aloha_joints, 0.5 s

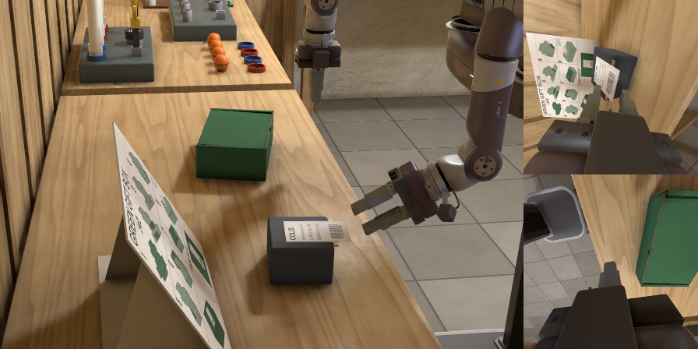R joints -9 35 14 105 0 25 -81, 441 -130 964, 0 0 -100, 100 0 0, 0. L joints 44 22 82 72 -50 -57 -87, 440 352 903, 86 -7 -51, -51 4 -86, 36. Torso joints 786. Base. Camera 791 1595 1568, -12 -90 -42, -99 12 2
[0.761, 0.387, 1.423, 1.265, -0.876, -0.995, -1.513, 0.38, -0.152, 0.609, 0.253, 1.831, -0.007, 0.445, -1.417, 0.00, 0.786, 0.000, 0.000, 0.000]

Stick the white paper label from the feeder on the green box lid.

[0.681, 0.518, 1.380, 1.141, -0.808, -0.966, -1.485, 0.23, -0.153, 0.611, 0.249, 1.834, -0.008, 0.443, -1.415, 0.00, 0.786, 0.000, 0.000, 0.000]
